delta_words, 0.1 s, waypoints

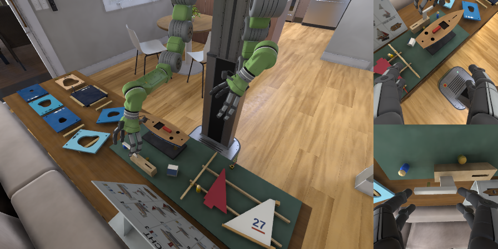R -275 618 494, -27 90 -35, 78 -1 -63, 91, tips 18 -55 147, 18 52 147, -18 52 147, -18 -53 147. L 134 468 603, -55 83 -3, -12 -4 99, 126, tips 18 74 147, 18 -74 147, -18 -74 147, -18 74 147. Base. Camera 1452, 0 70 72, 100 1 0

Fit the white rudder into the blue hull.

R down 1 close 17t500510500i500490500m500491500r500510500 L right 0 tipaway 0 B500501500
